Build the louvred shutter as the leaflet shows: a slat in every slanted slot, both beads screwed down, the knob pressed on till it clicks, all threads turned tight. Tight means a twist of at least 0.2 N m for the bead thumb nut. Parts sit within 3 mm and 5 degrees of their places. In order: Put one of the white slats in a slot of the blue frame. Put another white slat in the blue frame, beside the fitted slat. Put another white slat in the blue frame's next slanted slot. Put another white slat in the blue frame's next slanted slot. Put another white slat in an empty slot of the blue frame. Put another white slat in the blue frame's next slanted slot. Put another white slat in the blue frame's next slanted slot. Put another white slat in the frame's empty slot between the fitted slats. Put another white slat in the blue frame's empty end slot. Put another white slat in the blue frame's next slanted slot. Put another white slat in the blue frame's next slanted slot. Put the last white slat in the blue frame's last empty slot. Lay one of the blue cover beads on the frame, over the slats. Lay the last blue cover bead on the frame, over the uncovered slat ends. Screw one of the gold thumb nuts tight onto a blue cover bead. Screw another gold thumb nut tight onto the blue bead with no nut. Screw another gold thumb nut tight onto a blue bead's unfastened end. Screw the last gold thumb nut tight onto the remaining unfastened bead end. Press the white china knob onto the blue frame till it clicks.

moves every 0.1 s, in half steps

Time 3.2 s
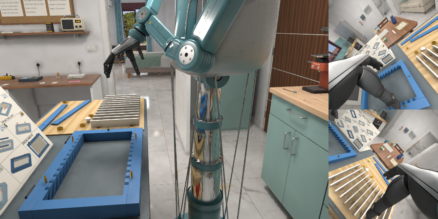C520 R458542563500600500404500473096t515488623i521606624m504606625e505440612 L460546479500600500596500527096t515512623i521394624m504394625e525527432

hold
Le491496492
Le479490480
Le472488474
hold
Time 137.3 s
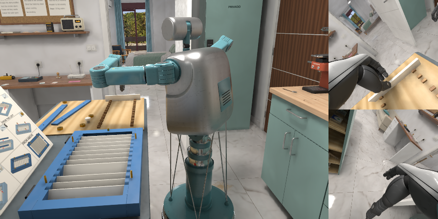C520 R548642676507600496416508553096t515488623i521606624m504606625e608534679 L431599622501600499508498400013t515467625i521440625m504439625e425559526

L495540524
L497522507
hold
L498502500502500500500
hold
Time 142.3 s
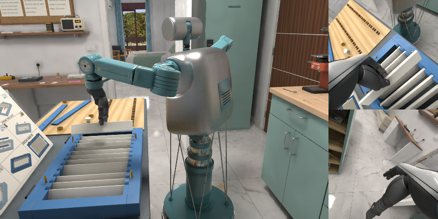C520 R548642676506600496416508553096t515488623i521606624m504606625e608534679 L440589455504583445504445417003t515461624i521443625m505443625e502548443

L507502391488500500500
L506506393488500500500
L505512399488502500500
L505526413e506508499
L504540427494500499500e502516498
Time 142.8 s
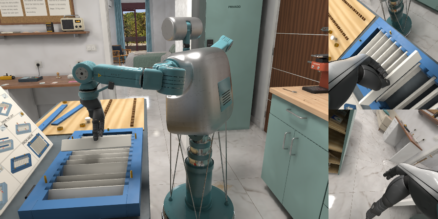C520 R548642676506600496416508553096t515488623i521606624m504606625e608534679 L442593428504579438504438421003t515461624i521443625m505443625e507547443

L502542447
L501536465
L499520484t502485495m500507497
L499508494
hold
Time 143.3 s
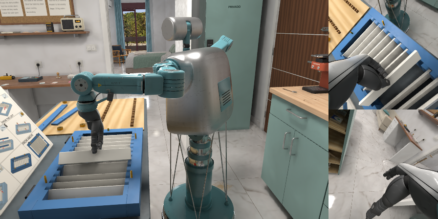C520 R548642676506600496416508553096t515488623i521606624m504606625e608534679 L443599422505578437503437422003t515461625i521443625m504443625e506550443

hold
hold
hold
L499502496502502500500
L498506489504504501500
L498510487504504501500
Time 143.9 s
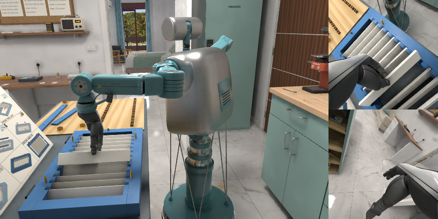C520 R548642676506600496416508553096t515488623i521606624m504606625e608534679 L442600420503579439502439421003t515461625i521443625m504443625e506550443

L500512488
L502512492
L501508496
L501506496
L501506494
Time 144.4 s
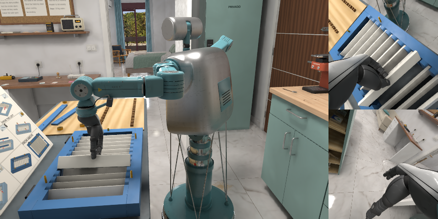C520 R548642676506600496416508553096t515488623i521606624m504606625e608534679 L443603419503579439502439421003t515461625i521443625m504444625e506551443

L502510492
L500510492
L499506494
hold
hold
hold
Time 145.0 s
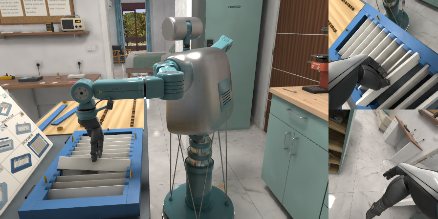C520 R548642676506600496416508553096t515488623i521606624m504606625e608534679 L443604417503579439502439421003t516461625i521443625m504444625e506551443

L496488509
L497478518
L497476518
L499480514
L500486510
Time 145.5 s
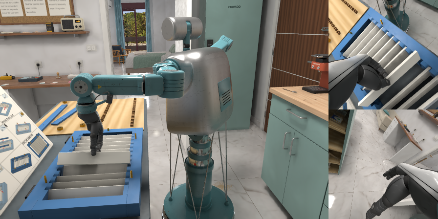C520 R548642676506600496416508553096t515488623i521606624m504606625e608534679 L442600421503579439502439421003t516461625i521443625m504444625e506550443

L501494506
L500498502t500485494m500506497
hold
hold
L498504498499498496500
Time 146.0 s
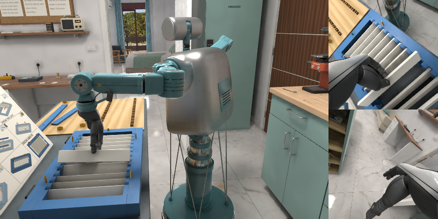C520 R548642676506600496416508553096t515488623i521606624m504606625e608534679 L442599421503579439502439421003t515461624i521443625m504444625e506549443

L499510494497498493500
L500514490
L500514488500500498500
L500510492
L498508498
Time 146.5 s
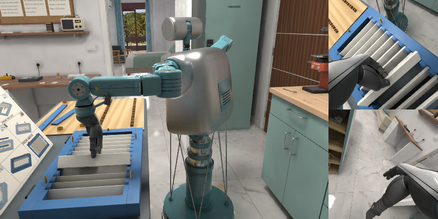C520 R548642676506600496416508553096t515488623i521606624m504606625e608534679 L442602419506579439501438421003t515461624i521443625m504444625e504550443

L500506498
L501506496
L500510492
L500510490
L499506494
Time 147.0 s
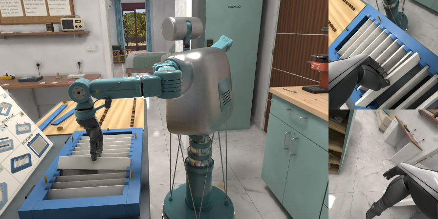C520 R548642676506600496416508553096t515488623i521606624m504606625e608534679 L443604418506579438501438421003t515461624i521443625m504444625e504550443

hold
hold
L497490507
L495478515
L497476518
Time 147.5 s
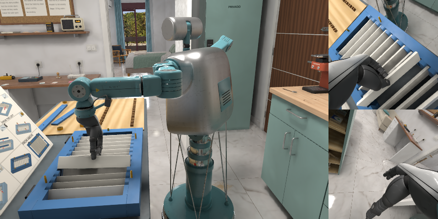C520 R548642676506600496416508553096t515488623i521606624m504606625e608534679 L442602419506579438501438421003t515461624i521443625m504444625e504549443

L499480516
L500486510
L501492506
hold
hold
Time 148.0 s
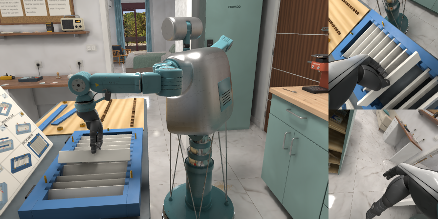C520 R548642676506600496416508553096t515488623i521606624m504606625e608534679 L442599421506579438501438421003t515461624i521443625m504444625e504548443

hold
L499506496500498498500
L500510492500496498500
L500514490
L502514490500498500500
L501510494e500508500
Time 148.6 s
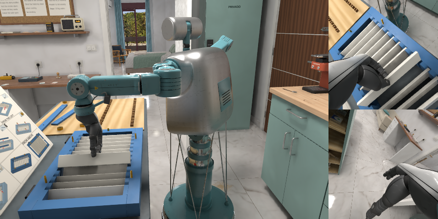C520 R548642676506600496416508553096t515488623i521606624m504606625e608534679 L442602419508579439502438421003t515461624i521443625m504444625e504549443

L500508498e500508500
L499506496e500506500
L499506494
L502508492
L502510492
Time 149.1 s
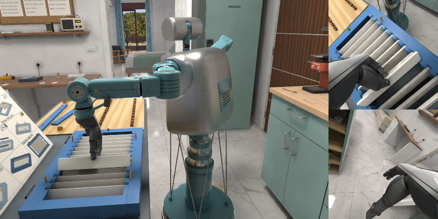C520 R548642676506600496416508553096t515488623i521606624m504606625e608534678 L442604418508579439502438421003t515461624i521443625m504444625e503550443

L501506494
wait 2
L500500500
hold
L500502498t500492498i500505499m500503499
L500504498t501500500i500501500m500501500
Lt500501500i500499500m500499500
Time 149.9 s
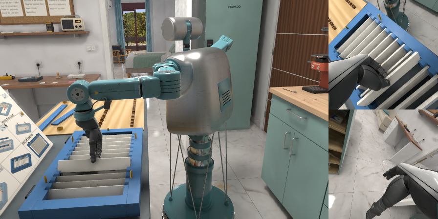C520 R548642676506600496416508553096t515488623i521606624m504606625e608534679 L443605417508579439502438421004t515462625i521443626m504443625e503551443

L500500498t500501500i500498500m500498500
L500500498t500501500i500497500m500497500
Lt500502500i500497500m500497500
hold
Lt500503500i500499500
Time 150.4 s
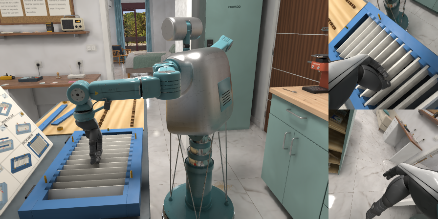C520 R548642676506600496416508553096t515488623i521606624m504606625e608534679 L443605417508579439502438421010t515465625i521439625m504440625e503551443

hold
L499496504t500502500m500499500
L497480516t500507500i500494500m500493500
L494464533500498500500t500512500i500488500m500488500
L484458560501490504500t500517500i500484500m500484500
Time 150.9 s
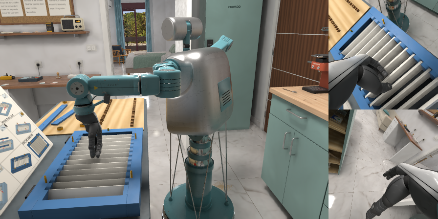C520 R548642676506600496416508553096t515488623i521606624m504606625e608534679 L442600422509579439503438421028t515475625i521431626m504431625e503549443

L474464583505480507500
L465478595508472510500i500493500
L461492598510468512500e478514498
L458498600511466514500
L459500598511466514500
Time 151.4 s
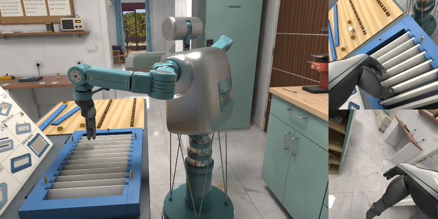C520 R548642676506600496416508553096t515488623i521606624m504606625e608534679 L432596448515584448531446422048t515485625i521422626m504422625e499550443

L459500598512466512500
L458500600512466512500
L461500598510466514500
L461500598510466514500e460508505
L461498598511466514500e454510507
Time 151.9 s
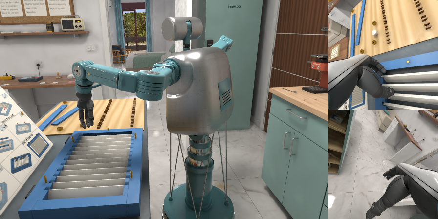C520 R548642676507600496416508553096t515488623i521606624m504606625e608534679 L421596474519590461560458432048t515485625i521422626m504422625e489551444

L459498598512466512500e447506510
L455498595511466514500e440504515
L449500596511466514500
L443500593511466514500
L440500590510468512500
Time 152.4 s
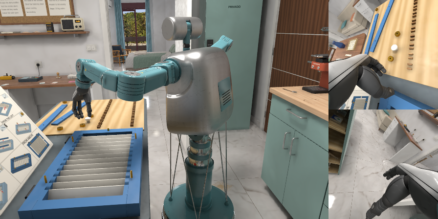C520 R548642676506600496416508553096t515488623i521606624m504606625e608534679 L408596500517595475582472451048t515485625i521422626m504422625e472552448

L434500587510468512500
L429500584510470512500
L424500577508472512500
L420500574508474512500
L417500570508474512500
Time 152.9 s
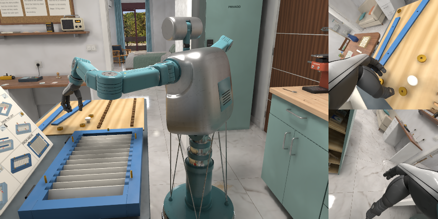C520 R548642676507600496416508553096t515488623i521606624m504606625e608534679 L388596522513598487595484472048t515485625i521422626m504422625e450554462

L414500565506476511500
L411500562506476511500
L409500560506476511500e445504575
L409500560506478511500e447502584
L407500559506478511500e452500589
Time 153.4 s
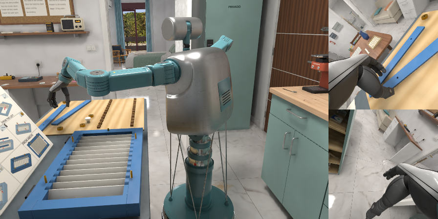C520 R548642676506600496416508553096t515488623i521606624m504606625e608534679 L364596539506600495599493493048t515485625i521422626m504422625e434556482

L409504560506478509500
L414510555506478509500
L432530544504482509500
L454552528503488507500
L475556512501494504500
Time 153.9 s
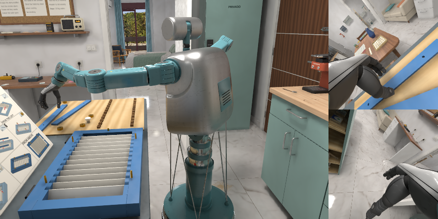C520 R548642676507600496416508553096t515488623i521606624m504606625e608534679 L346604552501600500600499508048t515485625i521422626m504422625e426559504

L489548502
L496528497
L498510498500500502500
hold
hold
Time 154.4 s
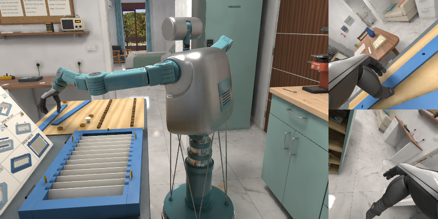C520 R548642676506600496416508553096t515488623i521606624m504606625e608534679 L346609552500600500600500508048t515485625i521422626m504422625e426562506

L500516498
L500530498t500496500i500503500m500503500
L500532498t500493500i500505500m500505500
L500524498i500505500m500505500
L500514498t500494500i500506500m500505500
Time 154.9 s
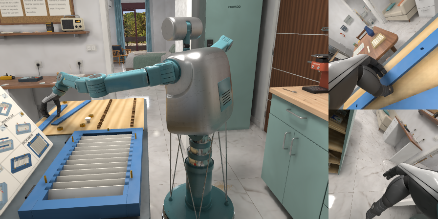C520 R548642676506600496416508553096t515488623i521606624m504606625e608534679 L346615551500600500600500508038t515479625i521427626m504427625e426565505

Lt500494500i500506500m500505500
Li500506500m500505500
Lt500493500i500506500m500505500
Lt500497499i500502500m500501500
Lt501490498i500505499m500502499
Lt501483495i499509497m500504498
Lt502478494i499513496m500506498
hold
Lm501507498
hold
L498498500
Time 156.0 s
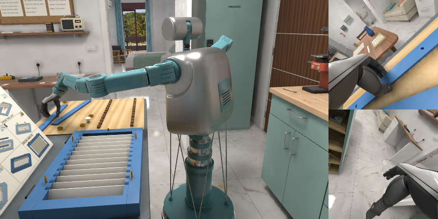C520 R548642676506600496416508553096t515488623i521606624m504606625e608534679 L346615551500600500600500508028t515475625i521432626m504431625e426565505

L498478500
L500452500
L508420500e498462489
L519404498e502456480
L549420491e508470457
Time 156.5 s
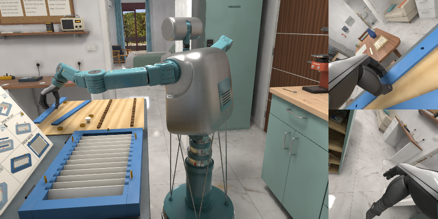C520 R548642676506600496416508553096t515488623i521606624m504606625e608534679 L347601551500600500600500508028t515475625i521432626m505431625e426558503

L581448483e520484428
L600476479e525494421
L606492478e529498426
L608500478500502498500e532498429
L607502474
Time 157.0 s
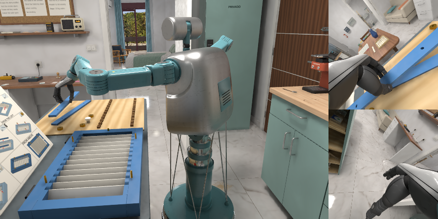C520 R548642676506600496416508553096t515488623i521606624m504606625e608534679 L372593546499600500600501508028t515475625i521432626m505431625e433556484

L604500465
L602500457
L595500443
L583500430
L569500416
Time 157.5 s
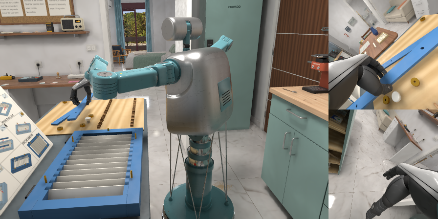C520 R548642676506600496416508553096t515488623i521606624m504606625e608534678 L397593533499600500600501507028t515475625i521432626m505431625e446555465

L555500407498502498500
L540500400
L526498395500500498500
L515498391e609494452
L509498390e605498463
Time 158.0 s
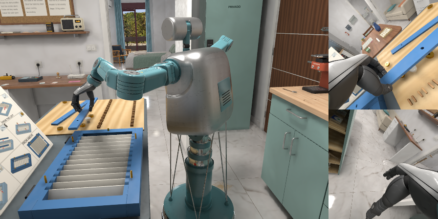C520 R548642676506600496416508553096t515488623i521606624m504606625e608534678 L407593506500600500600500507028t515475625i521432626m505431625e474552447

L505498389e597500474
L505498389e589498483
L505498391e578502489
L505498391e566504494
L505498391e558506497
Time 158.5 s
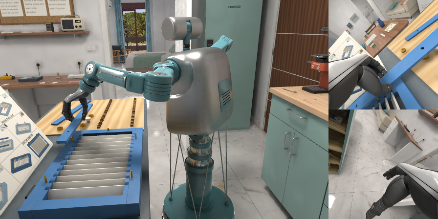C520 R548642676506600496416508553096t515488623i521606624m504606625e608534679 L409593477500600500600500507028t515475625i521432626m505431625e497552443

L505498389e543506500
L505498389e535504501
L505498391e526506501
L505498391e514508501
L505500391e502510500
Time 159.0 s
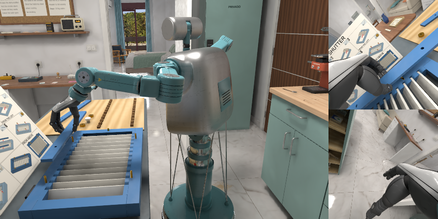C520 R548642676506600496416508553096t515488623i521606624m504606625e608534679 L410592447500600501600500507028t515475625i521432626m505431625e505554443

L504504393
L504510403
L503524433
L501536465
L500528488
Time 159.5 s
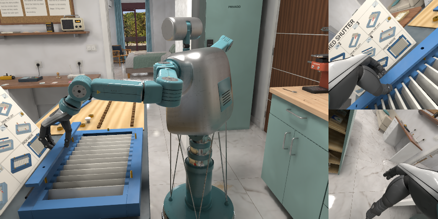C520 R548642676506600496416508553096t515488623i521606624m504606625e608534679 L411597427500600501600500507028t515475625i521432626m505431625e504557443

hold
hold
L500500502
hold
hold
hold
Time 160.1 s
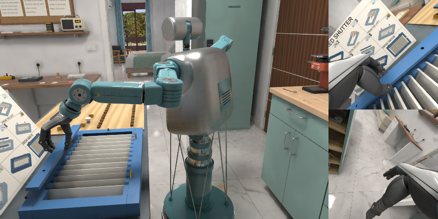C520 R548642676506600496416508553096t515488623i521606624m504606625e608534679 L411599426500600500600500507028t515475625i521432626m505431625e504557443

L500504498
L500508498
L500512498500500502500
L502512500
L502512500
